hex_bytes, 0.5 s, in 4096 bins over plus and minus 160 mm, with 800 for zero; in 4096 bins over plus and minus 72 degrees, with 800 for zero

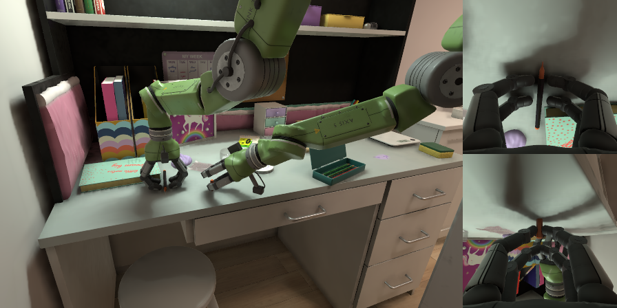R -54 331 637, -74 56 38, -46 0 -89, 3, tips 18 -10 146, 18 10 146, -18 5 145, -18 -5 145. L -185 371 656, 0 100 0, -96 0 -29, 17, tips 18 17 130, 18 -15 130, -18 -19 130, -18 19 130. Camera 1108, 1 37 93, 100 -2 0

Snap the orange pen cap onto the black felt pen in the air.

800800800800800800FFF8008008008008008008008008008008008007FC80C7FF800800800FEF80077C7CB8008967B28008A67B480075D7B7
